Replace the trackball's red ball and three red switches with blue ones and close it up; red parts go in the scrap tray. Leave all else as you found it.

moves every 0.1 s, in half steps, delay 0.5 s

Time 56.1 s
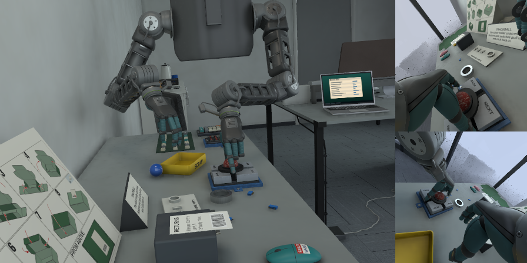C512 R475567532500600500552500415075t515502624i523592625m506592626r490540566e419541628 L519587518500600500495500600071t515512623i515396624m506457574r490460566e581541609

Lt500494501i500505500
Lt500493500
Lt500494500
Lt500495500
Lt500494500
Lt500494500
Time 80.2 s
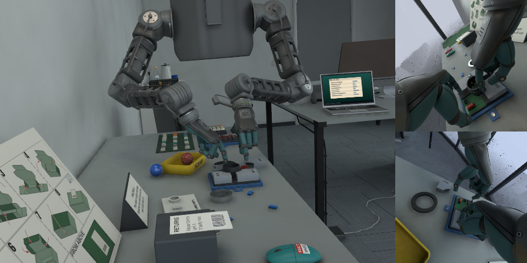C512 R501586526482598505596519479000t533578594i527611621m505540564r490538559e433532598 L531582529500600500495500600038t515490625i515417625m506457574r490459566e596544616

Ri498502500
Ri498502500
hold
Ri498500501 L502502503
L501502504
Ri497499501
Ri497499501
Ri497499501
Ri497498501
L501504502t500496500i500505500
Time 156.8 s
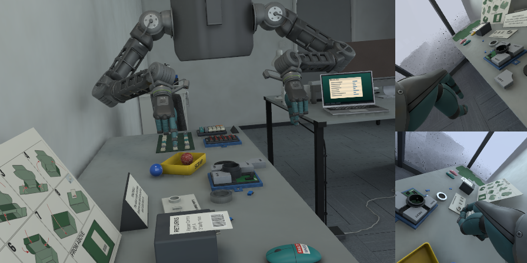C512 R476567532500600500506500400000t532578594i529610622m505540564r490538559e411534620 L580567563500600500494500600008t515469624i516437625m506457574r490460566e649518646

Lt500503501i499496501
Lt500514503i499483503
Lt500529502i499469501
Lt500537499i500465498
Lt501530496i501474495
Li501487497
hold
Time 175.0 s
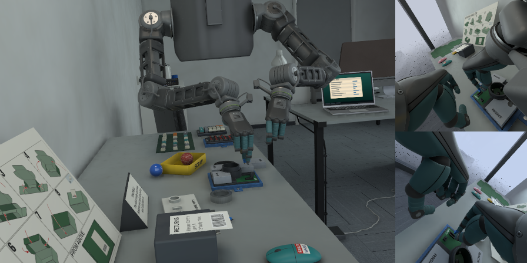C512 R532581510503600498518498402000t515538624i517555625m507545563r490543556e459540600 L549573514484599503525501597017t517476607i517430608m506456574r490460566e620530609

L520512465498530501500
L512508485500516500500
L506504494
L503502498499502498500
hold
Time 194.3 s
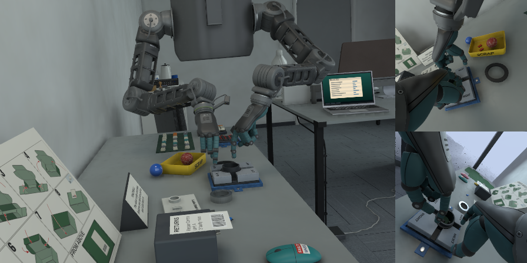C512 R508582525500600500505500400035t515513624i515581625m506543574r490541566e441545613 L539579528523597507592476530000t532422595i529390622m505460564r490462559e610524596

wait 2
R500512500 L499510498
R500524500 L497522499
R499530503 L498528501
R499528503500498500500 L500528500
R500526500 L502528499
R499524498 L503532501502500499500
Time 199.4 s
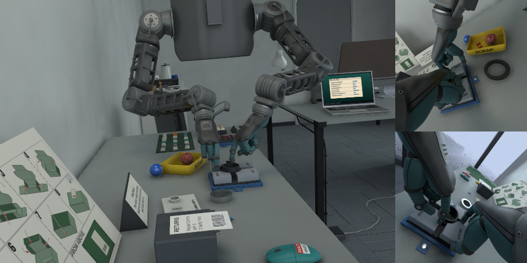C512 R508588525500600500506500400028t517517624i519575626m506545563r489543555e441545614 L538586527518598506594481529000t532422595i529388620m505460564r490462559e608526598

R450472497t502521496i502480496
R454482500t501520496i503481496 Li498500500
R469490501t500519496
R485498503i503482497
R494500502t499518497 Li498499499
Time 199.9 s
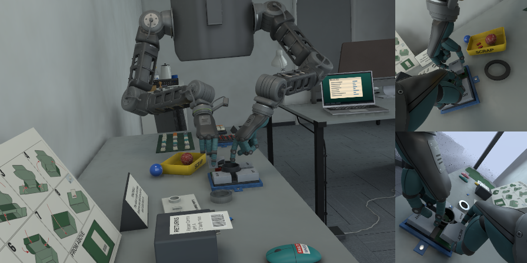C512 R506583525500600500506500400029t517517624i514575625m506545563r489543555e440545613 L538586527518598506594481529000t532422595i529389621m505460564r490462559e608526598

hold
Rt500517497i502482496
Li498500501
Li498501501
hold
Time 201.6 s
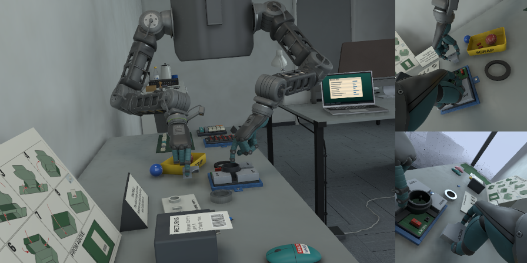C512 R486590520500600499506499400029t516516624i515575625m506545563r489543555e428542617 L537586527518598506594481529000t532422595i529390622m505460564r490462559e608526598

hold
Rt500513498i501487498
Rt500504500i500496500 Li498500500
Rt500499500i500501500 Li498501501
Rt500497500i500503500
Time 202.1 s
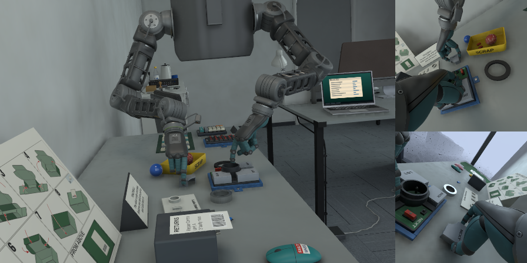C512 R484595519501600499506499400029t516516624i515575625m506545563r489543555e428542618 L538586527518598506594481529000t532422595i529390622m505460564r490462559e608526598

Rt500495500i500505500 Li499502501
Rt499494500i500507500m500499505r500498505
Rt499496500i500505500m500498507r501499505
Rt499499500m500499509r500500506 Li498502502
R499498503m500500506r500499506 Li498502502
R499486503m500501504r500499505e491494494
R502472503m500501503 Li499501501
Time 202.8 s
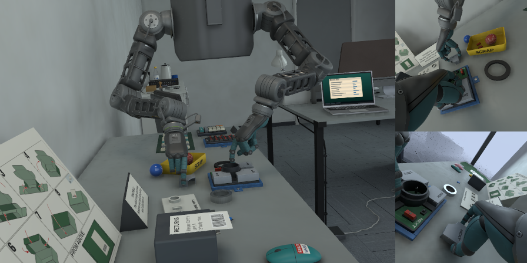C512 R484594519500600499506499400034t516513624i515579626m506545563r489543555e428542618 L537586527518598506594481529000t532422595i529390621m505460564r490462559e608526598

R516460509m500500502
R537456516r500500501
R564466524503500501500 Li499500500
R582480532 Li499500500
R586488534
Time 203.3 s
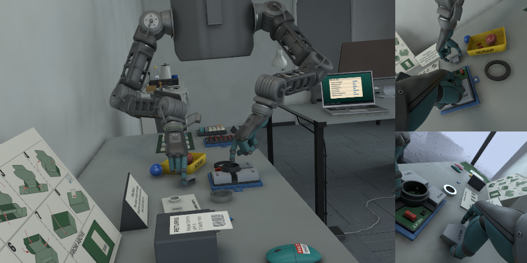C512 R484593519501600499506499400039t515510624i515584626m506543572r490541564e427542617 L537586527518598506594481529000t532422595i529390622m505460564r490462559e608526598

R576492531 Li498500500
R556494523
R536496514
R517500508
R506500506
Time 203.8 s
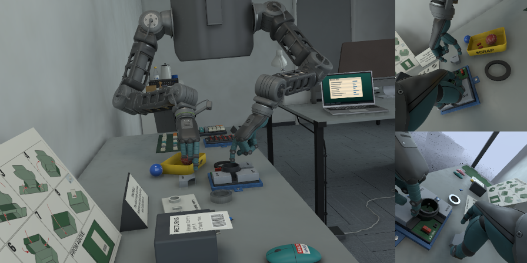C512 R496584523500600499506499400039t515510625i515584626m506543574r490541566e433543615 L537586527518598506594481529000t532422595i529390622m505460564r490462559e608526598

hold
hold
R499502503
Li498501501
hold
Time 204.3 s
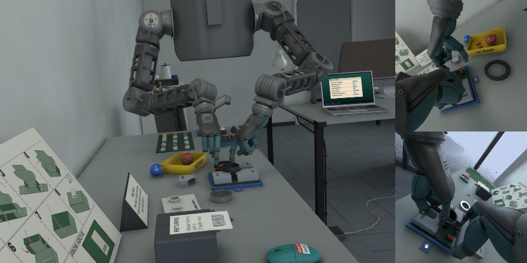C512 R510582527500600499506499400039t515510625i515584626m506543574r490541566e441546614 L537586527518598506594481529000t532422595i529390621m505460564r490462559e608526598

hold
R497506502t500504500i500496500
R499510503
R499514503501500502500t500504500i500496500
R499512503t500504500i500495500
R499512503i500495500
R499512503t500504500i500495500
R499514503t500504500i500494500
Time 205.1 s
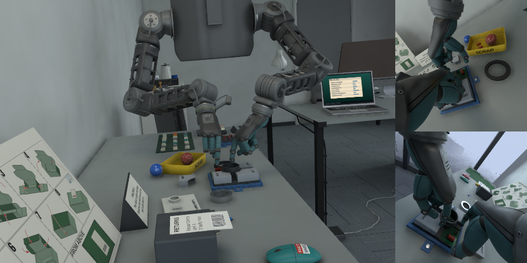C512 R510583527500600500506500400037t515511625i515582626m506543574r490541566e441546614 L537586527518598506594481529000t532422595i529390621m505460564r490462559e608526598

R499514503t500504500i500494500
R498516504t500504500i500494500
R499516503t500504500i500494500 Li499501500
R499514503t500505500i500493500
R499510503t500505500i500493500
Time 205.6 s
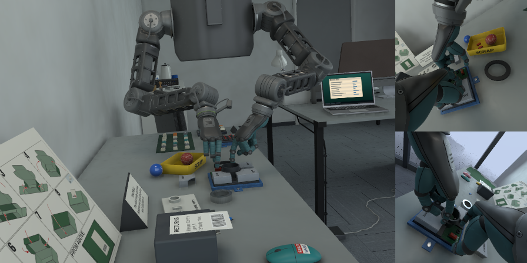C512 R510586527500600500506500400028t515517625i515575626m506543574r490541566e442546615 L537586527518598506594481529000t532422595i529390621m505460564r490462559e608526598

R499510506t500505500i500498499
R499512506t500505500i500499499e496498498 Li498502501
R499512506t500505500
R499510506t500505500
Rt500505500 Li498503502
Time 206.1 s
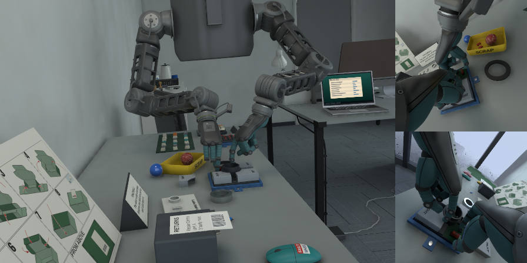C512 R510589527500600500506500400018t515523625i515568626m506543574r490541566e442546615 L537586527518598506594481529000t532422595i529390621m505460564r490462559e608526598

R497508507t500505500
Rt500505500
Rt500505500 Li498501501
Rt500501500i500499500
Rt500505498i501494499m500500499r500500499
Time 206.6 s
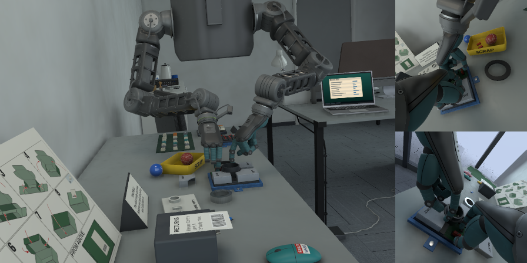C512 R510591527500600499506499400010t515530625i515567625m506543574r490541566e442546615 L537586527518598506594481529000t532422595i529390621m505460564r490462559e608526598

Rt501511496i502488497m500500497r500500497
Rt502518493i503482494
Rt502517494i502485495m500500497r500500497
Rm500500497r500500497
R499496498m500500497
R499492498t501513495m500500497r500500497
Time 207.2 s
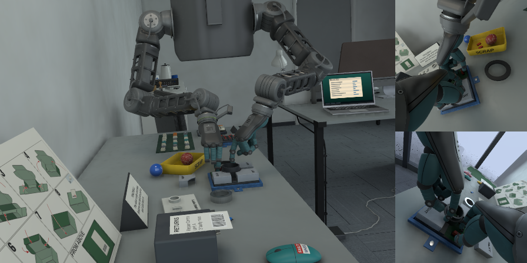C512 R510591527500600499506499400006t515534625i515567625m506543574r490541566e442546615 L537586527518598506594481529000t532422595i529390621m505460564r490462559e608526598

R499490498t501514495i501490497m500500497r500501497
R499488498m500500497
R497492499i502489496m500500497r500501497 Li499501501
Ri502487495m500500497
R499500503
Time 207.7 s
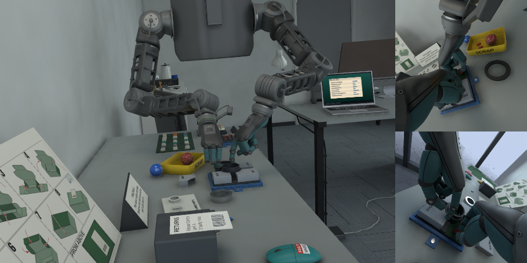C512 R510591528500600500506500400000t516540623i516557623m506543569r490541561e442546615 L537586527518598506594481529000t532422595i528390621m505460564r490462559e608526598

Rt502513495m500501498r500501499
Li499500500
hold
hold
hold
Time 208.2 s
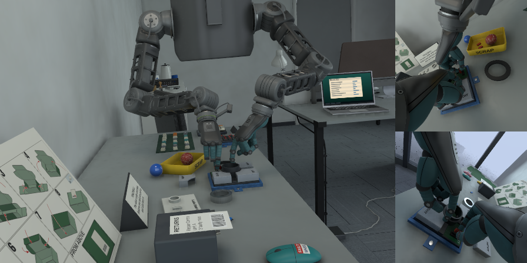C512 R510589528500600500506500400000t515542623i516558624m506544565r490542557e442546615 L537586527518598506594481529000t532422595i529390622m505460564r490462559e608526598

hold
Re509506511
R501502504e528516527
Re544522540
Re552522545
Re556520544
R497502502e545514535 Li498501500
Re524506518
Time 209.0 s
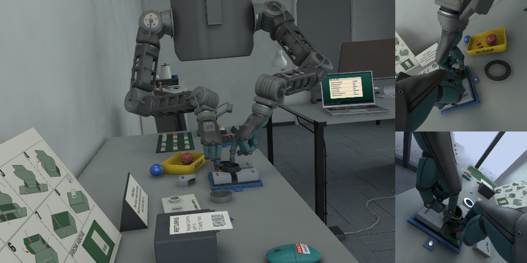C512 R510589528500600500506500400000t515542623i516558624m506545563r490543556e442546616 L537586527518598506594481529000t532422595i529390621m505460564r490462559e608526598

hold
Li499502501
Li499503501
hold
R499492503t502511496i502488496e491498494 L506514508i498503502
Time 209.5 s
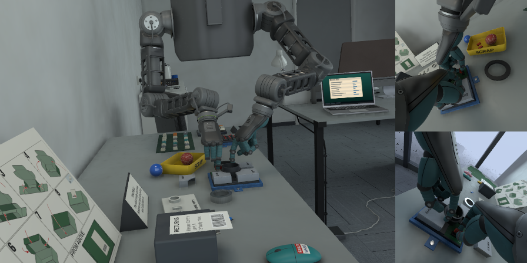C512 R510589528500600500506500400000t515542623i516558624m506545563r490543556e455551626 L538586527518598506594481529000t532422595i529389621m505460564r490462559e608526598

R499476503t502510496i502489496e479494483 L506498508
R489460509500496500500t502510497i502490497e454490478 L514476510503496491500i499503502e514484493
R470456523500486500500t502509497e432490492 L526450509499488496500i500503502
R447466540502476499500i501491497 L548438511497472502500i501500500
R428484553502468499500t501510497 L576452519494452509500i502498499
R419498562500462500500 L597466526490440514500
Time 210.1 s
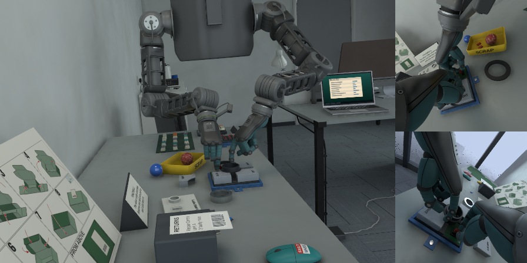C512 R510589528500600500506500400000t515541623i516558624m506545563r490543556e455551626 L537586527519598506594480529000t532422595i528390621m505460564r490462559e608526598

R415502564500460500500 L607472530488436515500
R418508560501462502500 L603474527488438515500
R418518557501464502500 L593478524487442513500
R438538544502472499500 L578482520488452508500
R467558522502486499500 L556486515492464506500
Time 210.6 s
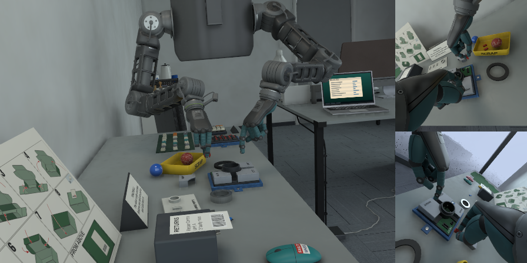C512 R501580535500600500521500402000t515541623i516557624m506545563r490543556e437549628 L547575530516598508586482547000t532422595i528391622m505460564r490462559e620524603

R491562504 L536492507495478503500
R502548499 L518496502
R500530500
L497500499500500500500
hold
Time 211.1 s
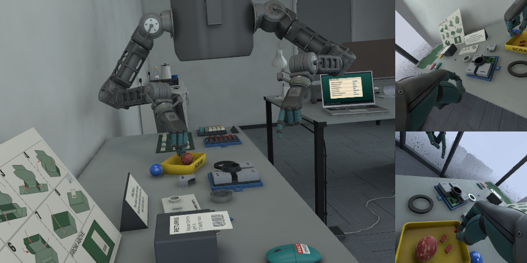C512 R480584551500600500551500414000t515541624i516557624m506545563r490543556e410538641 L571568536501600502552498586000t532422595i529390621m505460564r490462559e642521625

hold
hold
R500500500500500500500
hold
hold
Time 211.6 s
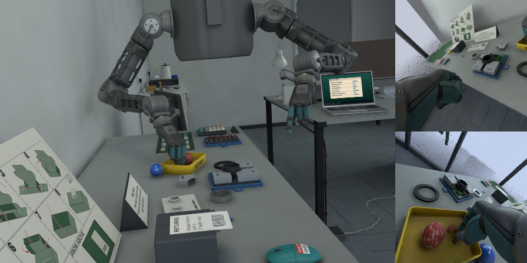C512 R479594551500600500553500415000t515541624i516558624m506545563r490543556e411538643 L576567537499600500543500590000t532422595i529390621m505460564r490462559e644520629

hold
Rt501506498i501494498
Rt500501500i500499500
Rt500498500i500502500
Rt500496500i500504500
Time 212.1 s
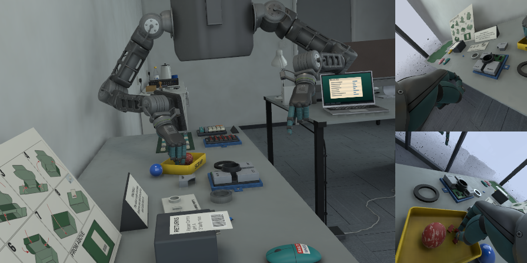C512 R479593551500600500553500415000t515541624i516557624m506545563r490543556e411538643 L576567537500600500543500590000t532422595i529390621m505460564r490462559e644520629

hold
hold
Rt500498500i500498500
Ri500497500
R500496500i500497500
